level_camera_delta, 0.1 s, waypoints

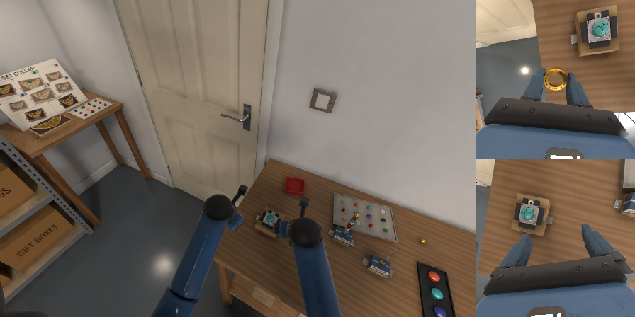R 180 704 367, 7 87 48, 99 -1 -13, 94. L -10 708 413, 19 90 39, 68 17 -71, 42. Base. Camera 802, 0 70 71, 100 0 0

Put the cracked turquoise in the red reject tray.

R470501532501499500500 L486501497504497499490 B500500500
